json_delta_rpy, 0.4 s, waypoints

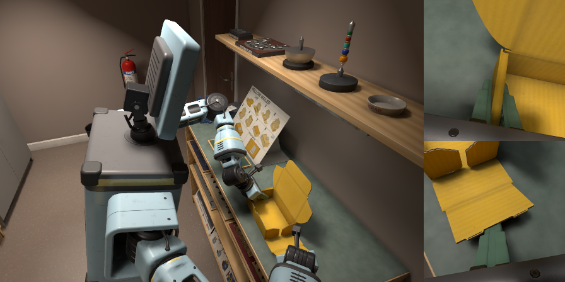R 453 -252 37, 35 45 -82, 93 -28 24, 0. L 492 59 22, 69 0 -73, -3 -100 -2, 9. Base. Camera 79 -665 848, 21 81 -55, 96 -27 -3

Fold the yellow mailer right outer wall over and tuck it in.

{"right": {"position": {"x": 8.4, "y": 17.9, "z": 24.3}, "rotation": {"roll": 15.9, "pitch": 14.7, "yaw": 2.9}}, "left": {"position": {"x": 2.3, "y": 1.8, "z": -11.2}, "rotation": {"roll": 1.6, "pitch": -1.4, "yaw": 0.3}, "grip": 0.01}, "base": {"forward": -0.1, "left": 0.0, "turn_left": 0.0}}
